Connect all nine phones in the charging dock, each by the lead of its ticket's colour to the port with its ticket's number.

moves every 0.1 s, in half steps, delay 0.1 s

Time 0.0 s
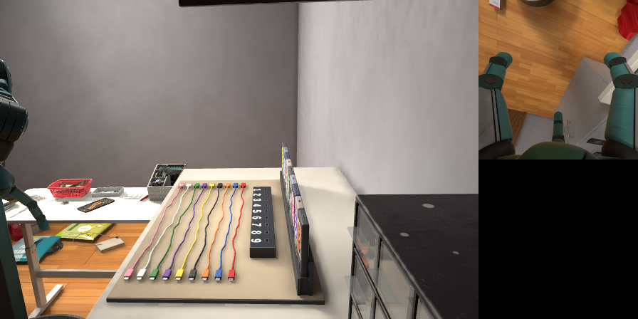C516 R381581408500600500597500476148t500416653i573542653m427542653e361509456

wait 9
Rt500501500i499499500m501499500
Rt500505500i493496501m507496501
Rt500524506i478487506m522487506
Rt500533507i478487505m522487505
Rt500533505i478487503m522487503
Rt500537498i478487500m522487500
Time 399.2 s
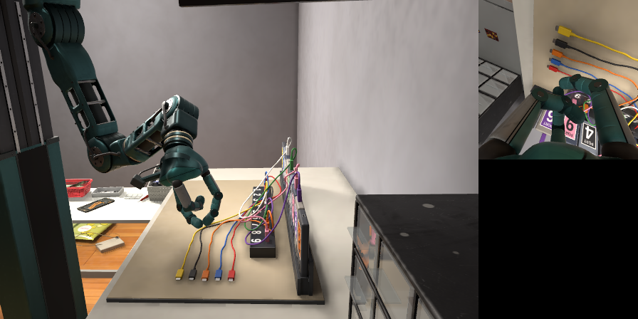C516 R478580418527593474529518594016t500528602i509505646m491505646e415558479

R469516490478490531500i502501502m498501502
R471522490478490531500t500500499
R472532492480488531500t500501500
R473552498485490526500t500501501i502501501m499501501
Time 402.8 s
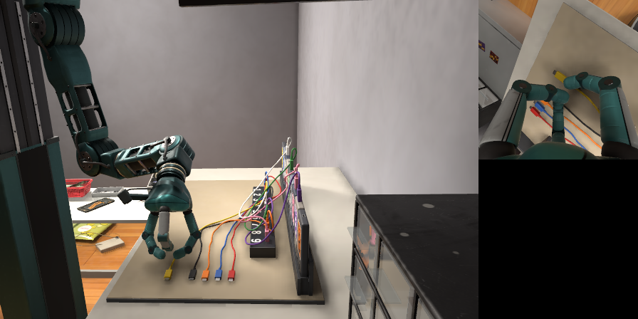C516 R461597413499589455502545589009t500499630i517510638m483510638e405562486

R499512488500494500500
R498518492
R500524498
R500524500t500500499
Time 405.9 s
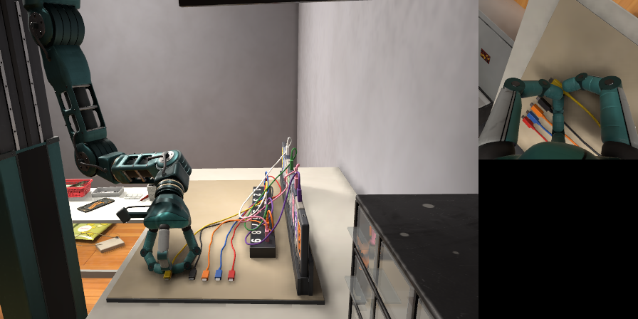C516 R461605411501589455499545589005t500499627i514508636m486508636e404563486

hold
Rt500499501i479488481m521488481
Ri479488482m521488482
Rt500498501i480488482m520488482
Rm520489483
hold
Rt500501500m521488482
Rt500501499i479488481m521488481
Rt500502499i478487480m522487480
Rt500501499i479488480
Ri479488481m521488481
Rt500499501m521488482
Ri480488482m520488482
hold
Rt500499500
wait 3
Rt500501499i478487480m522487480
Rt500502499
Ri478487479m522487479
hold
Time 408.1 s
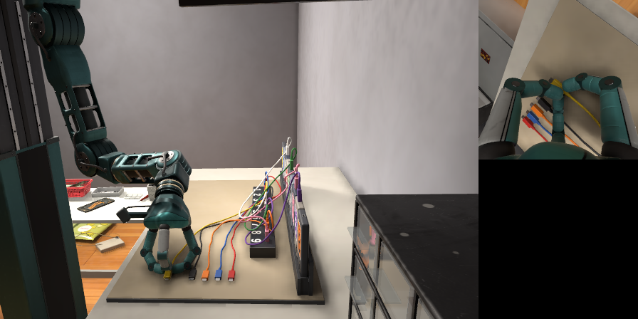C516 R461605411501589455499545589005t500499627i514508636m486508636e404563486

Rt500499500i478487480m522487480
Rt500499501i479488481m521488481
Ri479488482m521488482
Rt500499501
hold
Ri480488482m520488482
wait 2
Rt500517493
hold
Rt500517492
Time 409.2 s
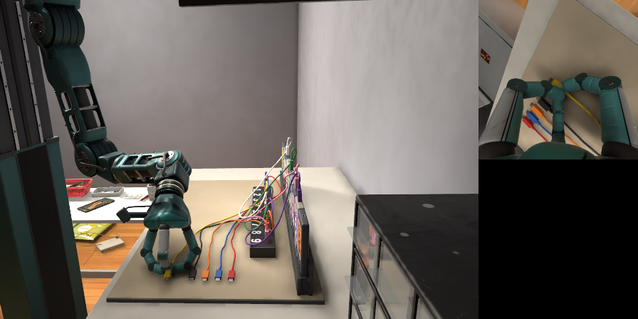C516 R461605411501589455499545589009t500506625i514508636m486508636e404563486

Rt500516487
Rt500515485
hold
hold
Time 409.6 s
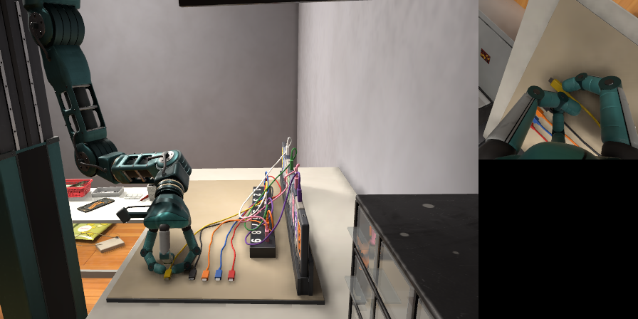C516 R461605411501589455499545589022t500527610i514508636m486508636e404563486

hold
hold
R504474507
R510444516500500498500
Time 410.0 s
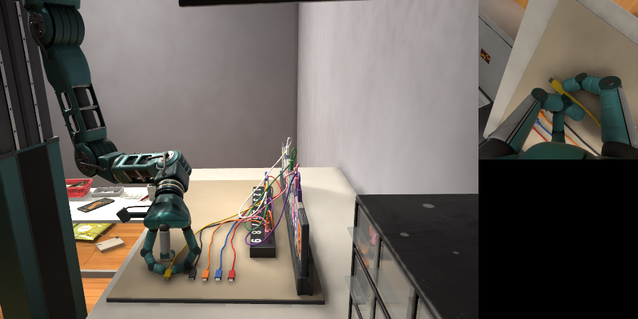C516 R461604411500589455499545589024t500529606i514508636m486508636e404563486

R518416535499498488500
R519408551499500476500
R523412567498500462500
R526422574498500451500
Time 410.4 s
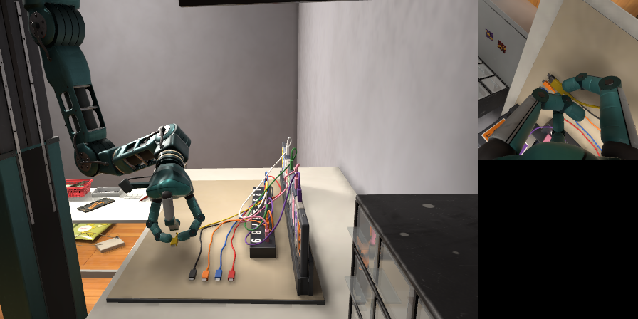C516 R465588419511588454504546589024t500530606i514508636m486508636e403563488

R529434578499500447500
R529442578498500445500
R531450575498500445500
R531456575498500445500
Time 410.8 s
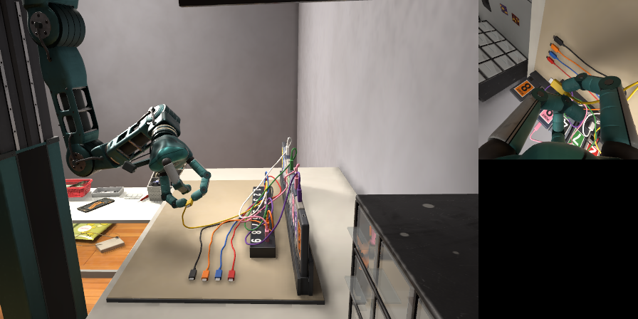C516 R472574434542577452521544588024t500530606i514508636m486508636e394565493

R531460577498500445500
R529462578498500445500
R531466577498500445500
R533468579501500447500
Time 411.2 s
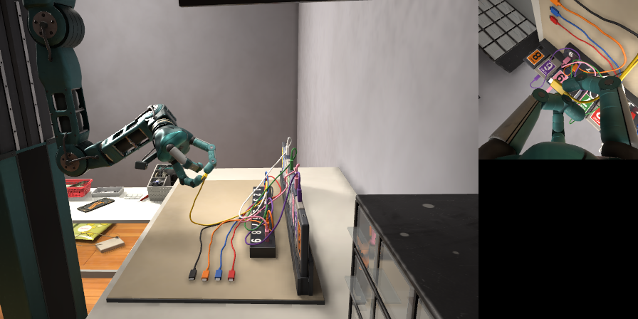C516 R479565450568554450536534587024t500529606i514508636m486508636e386565496

R533472579507502445500
R533474579511504446500
R535476576515504448500
R535476576520504449500
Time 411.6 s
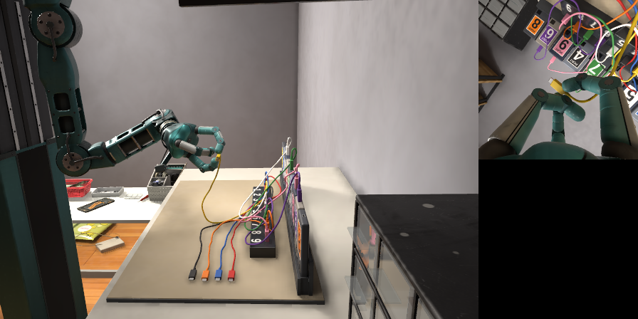C516 R486558466582527450548515586024t500530606i514508636m486508636e385565496

R535478578522504450500
R538480580524502452500
R540482581529498453500
R542484583531496456500
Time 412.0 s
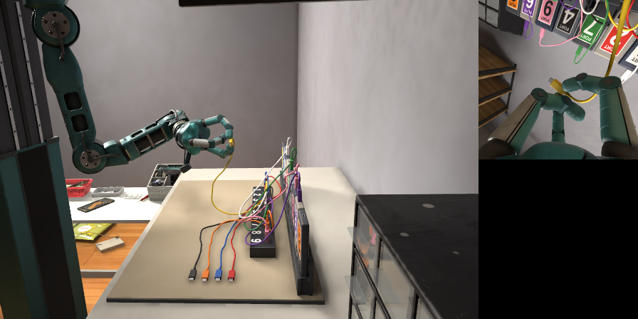C516 R494553482586504450550484585024t500529606i514508636m486508636e393565499

R542486583534494460500
R545486586537490463500
R549486592544486474500
R549488596548484487500
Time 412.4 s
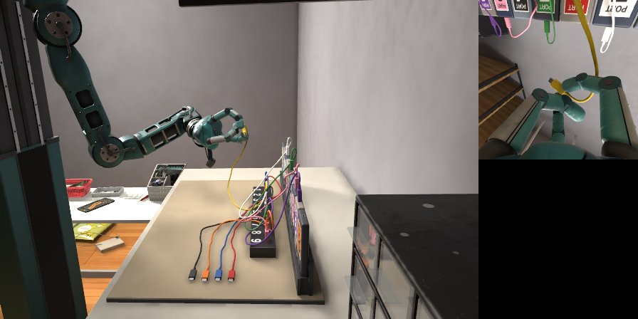C516 R502551497588492453539455580024t500530606i514508636m486508636e403563506

R549492592551482499500
R547494586552482505500
R546498578553482509500
R542500573552484511500
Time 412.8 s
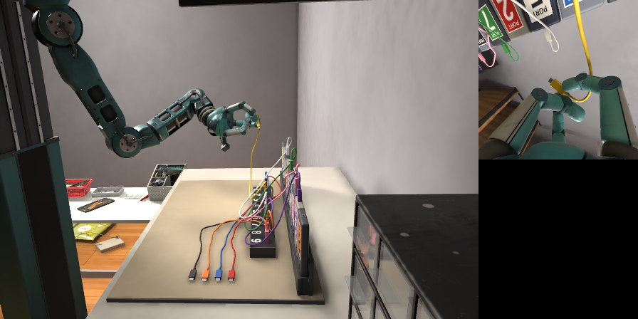C516 R514549518593505463528425560024t500530606i514508636m486508636e413558515

R541504565552486513500
R540506561552486513500
R539512555552488515500
R537516549551490518500
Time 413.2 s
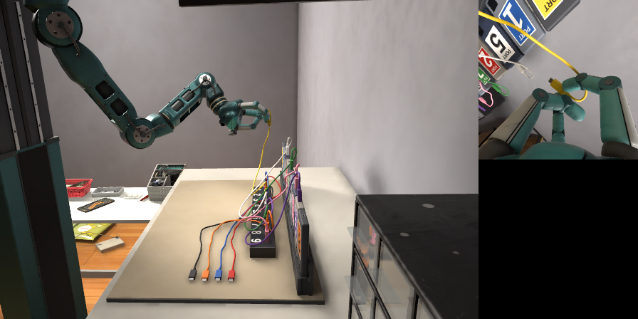C516 R522551532594523477530410532024t500529606i514508636m486508636e423553520

R540526543550492516500
R543536538546492515500
R540550526529496510500
R534556513
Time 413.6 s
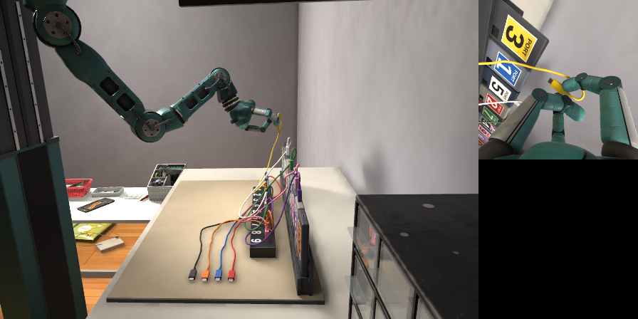C516 R531557541592538492538408503024t500530606i514508636m486508636e431548520

R520544506502498502500
R506522501
R500508500
hold
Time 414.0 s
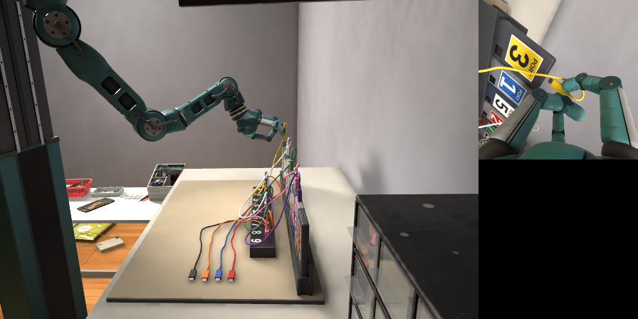C516 R534565542592539493539408501024t500529606i514508636m486508636e433547519

hold
hold
R502502500505500495500
R502504500509498492500
R502506498507498494500
